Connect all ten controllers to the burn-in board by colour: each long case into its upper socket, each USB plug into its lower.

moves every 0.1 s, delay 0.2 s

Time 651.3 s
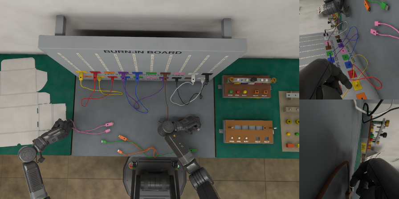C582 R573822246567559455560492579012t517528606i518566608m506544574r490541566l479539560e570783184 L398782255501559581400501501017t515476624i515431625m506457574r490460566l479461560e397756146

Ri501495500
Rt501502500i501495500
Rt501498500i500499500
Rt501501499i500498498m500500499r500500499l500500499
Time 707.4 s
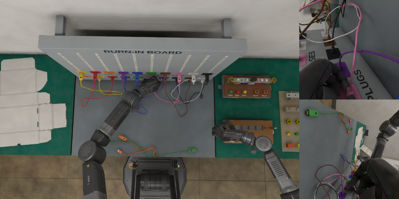C582 R592782253466559574409500458016t517525606i517569608m507544574r490540566l479539560e652729160 L508803315500563578400495504004t520467606i518441608m506455563r490456555l478458551e442754218

L499497506492500500500
hold
L499499505503500499500
L498501505511500499500
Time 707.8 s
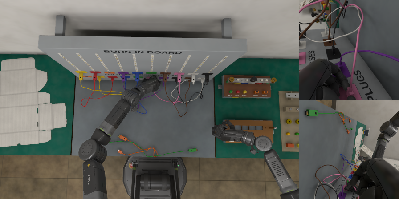C582 R592782253466559574409500458016t517525606i517569608m507544574r490540566l479539560e652729160 L508803315500568573400495504004t520467606i518441608m506455563r490456555l478458550e443752219

L498502505514500499500
hold
L499499506499499500500
L499498507491499500500t497482489
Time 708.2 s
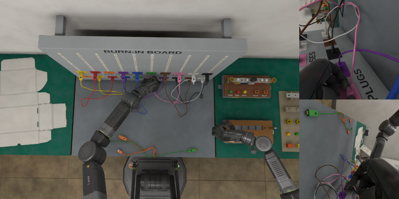C582 R592782253466559574409500458016t517525606i517569608m507544574r490540566l479539560e652729160 L508803315501558581400495504004t520467606i518441608m506455563r490456555l478458551e442755217

L499497507486499500500
L499497507
L499499506501500500500
L499500506510500500500t501482489
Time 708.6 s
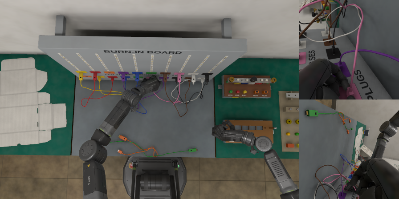C582 R592782253466559574409500458016t517525606i517569608m507544574r490540566l479539560e652729160 L508803315500567574400495504004t519467607i518441608m506455563r490456555l478458550e443753219

L499501506513500500500
hold
L499499507499499499500
L499499507493499499500
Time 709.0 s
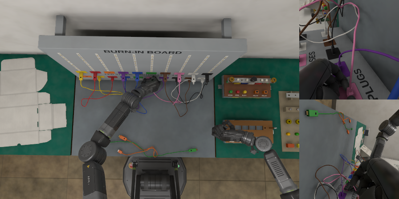C582 R592782253466559574409500458016t517525606i517569608m507544574r490540566l479539560e652729160 L508803315500558581400494504004t520467606i518441608m506455563r490456555l478458551e442755217

hold
L499499506
hold
hold
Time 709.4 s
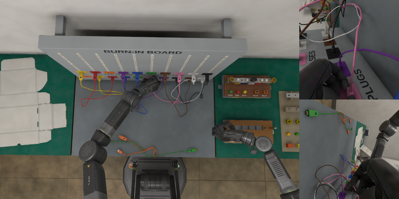C582 R592782253466559574409500458016t517525606i517569608m507544574r490540566l479539560e652729160 L508803315500563578400495504004t520467606i518441608m506455563r490456555l478458551e443754218

L499499501501499496500
L498499497503498493500
L499499498502498493500
L499499499
Lt501484490i504517489
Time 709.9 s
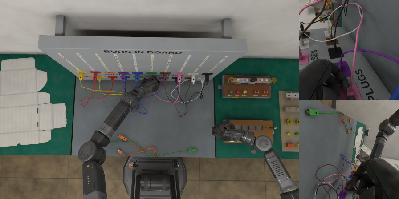C582 R592782253466559573409500458016t517525606i517569608m507544574r490540566l479539560e652729160 L508803315502561579400500503004t519467607i518441608m506455563r490456555l478458551e441755217

Lt501482489i504519488
hold
hold
Lt500490495i502510494
Lt499500500i499500500
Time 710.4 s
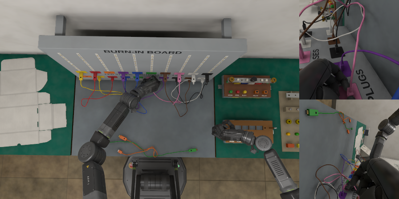C582 R592782253466559573409500458016t517525606i517569608m507544574r490540566l479539560e652729160 L508803315503561579400502502004t519467607i518441609m506455563r490456555l478458551e441756216

Lt500501500i500499500
Lt500502500i499498500
Lt500503500i500498500
Lt500503500i499497500
Lt499508500i499491500m500501504r500502504l500501503
Lt499505499i499492499m500501506r500501503
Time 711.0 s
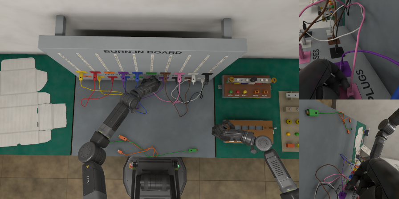C582 R592782253466559573409500458016t517525606i517569608m507544574r490540566l479539560e652729160 L508803315503561579400502502008t519470607i518439609m506455563r490456555l478458551e441756216

Lm500500506r500502506l501502506
Lt499500500i500499499m500500506r500501504l500501503
L499498493m500500505
L499496483m500501504r500500502l500500502
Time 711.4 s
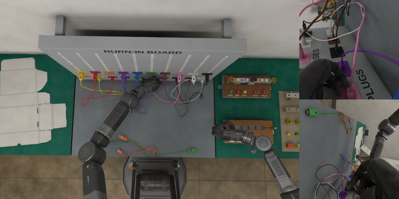C582 R592782253466559573409500458016t517525606i517569608m507544574r490540566l479539560e652729160 L508803315503561579400502502017t518476606i517431608m506456568r490458559l478460554e441756216

L498493470500501501500r500500502
L497491459m500500501r500500502
L494490451501504503500r500500502l501500502
L491491445501508505500
